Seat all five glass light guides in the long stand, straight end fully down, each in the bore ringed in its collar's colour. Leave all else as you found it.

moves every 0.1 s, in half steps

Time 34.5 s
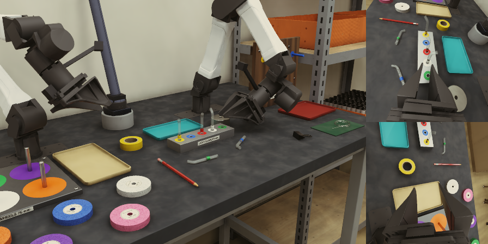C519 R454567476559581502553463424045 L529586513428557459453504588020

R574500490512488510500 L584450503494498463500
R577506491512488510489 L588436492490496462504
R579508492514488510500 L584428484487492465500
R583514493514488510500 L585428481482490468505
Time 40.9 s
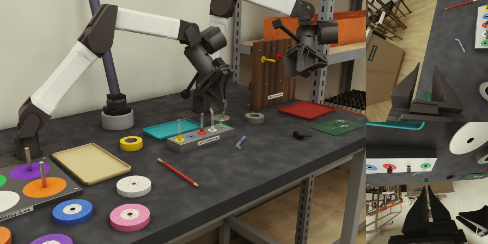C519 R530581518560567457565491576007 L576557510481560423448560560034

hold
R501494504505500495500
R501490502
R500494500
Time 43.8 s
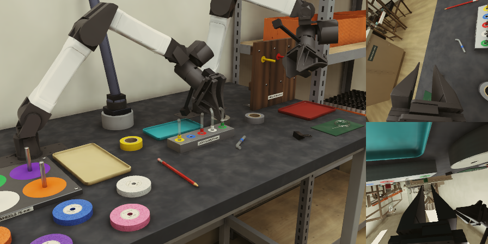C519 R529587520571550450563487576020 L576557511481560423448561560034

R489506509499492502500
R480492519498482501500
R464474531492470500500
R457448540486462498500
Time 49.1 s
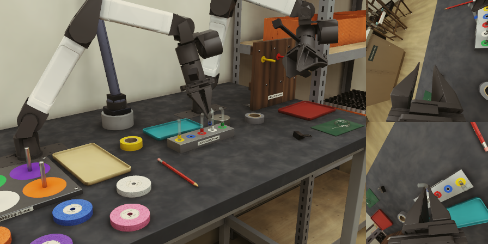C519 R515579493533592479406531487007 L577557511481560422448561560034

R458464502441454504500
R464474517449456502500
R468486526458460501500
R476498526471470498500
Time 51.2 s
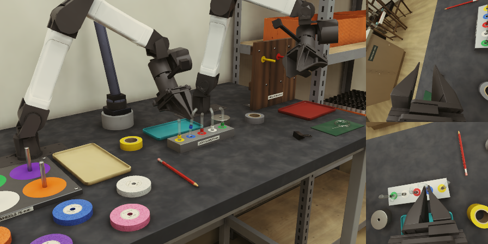C519 R505582498541578454418511444007 L577557511481560422448561560034

R499530487
R499530487498502508500
R495528495491502502500
R490528505487500496500
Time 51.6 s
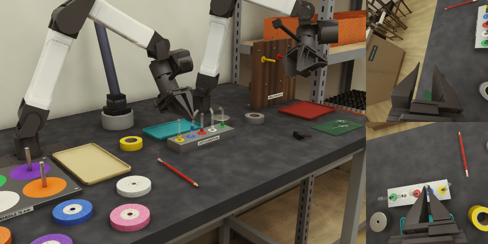C519 R505583498542577452418510444007 L577557511481560422448561560034

R485526508480500490500
R485532510479500488500
R485538508482500491500
R488540505488500497500
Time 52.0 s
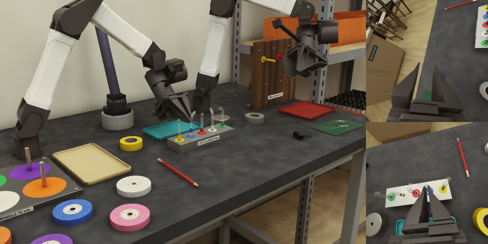C519 R504585500549567444419512443007 L577557511481560422448561560034

R489536503
R491532502
R494524500497500503500
R496516499498500501500
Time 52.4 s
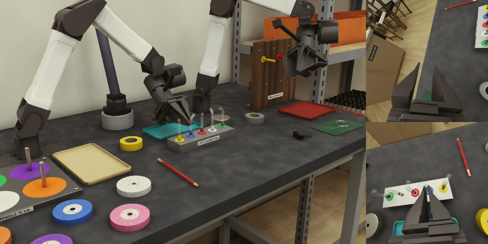C519 R504587500551564442419512443007 L577557511481560422448561560034

hold
R498516499
hold
hold
R498516501498500501513
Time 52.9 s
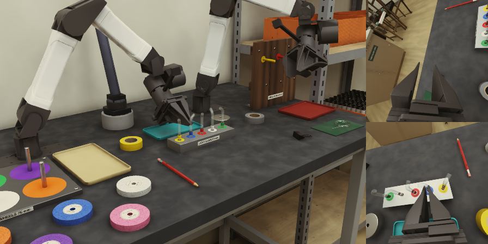C519 R504587500551563442419512443009 L577557511481560422448561560034

hold
hold
hold
R495502505503500503500
R487486515512498503500
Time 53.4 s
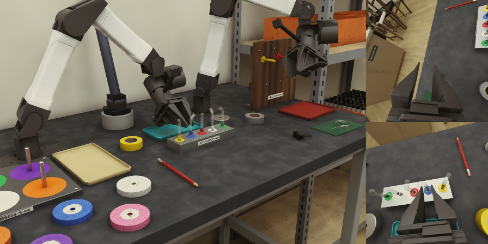C519 R503588500550565442419511443020 L577557511481560422448561560034

R476476526524498511500
R467468536537498515500
R459454526541500518500
R455436496535502516500
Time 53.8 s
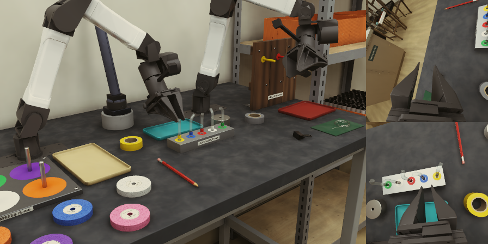C519 R496584504541581457418512445020 L577557511481560422448561560034

R451428461515502504504
R450432427491506489500
R446452404474508480503
R449474394471512477500
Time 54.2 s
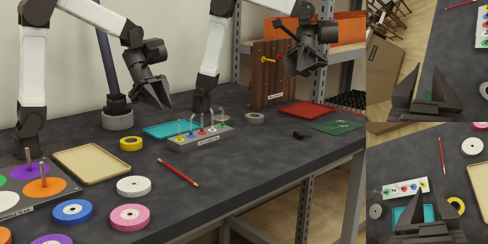C519 R486573490545575451416515447027 L577557511481560422448561560034

R458482399474514476530
R473482411476514474500
R481482428477512477526
R481488444480508482500
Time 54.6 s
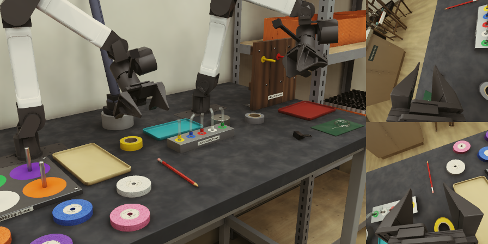C519 R481571474549559435414518452075 L577557511481560422448561560034

R483492464487506488500
hold
hold
R499496496499500498500
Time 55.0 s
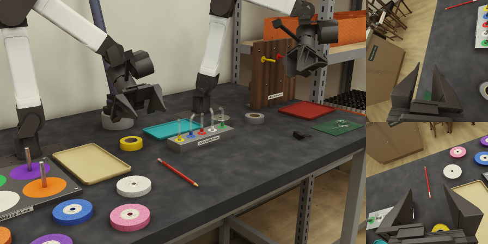C519 R479571472549555432414519453075 L577557511481560422448561560034

hold
hold
hold
hold
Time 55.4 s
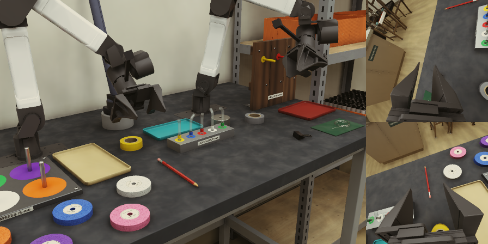C519 R479571472549555432414518453075 L577557511481560422448561560034

hold
hold
hold
hold
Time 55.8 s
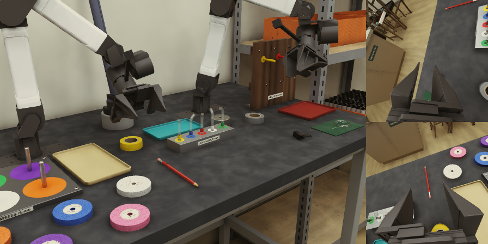C519 R479571472549555432414518453075 L577557511481560422448561560034

done
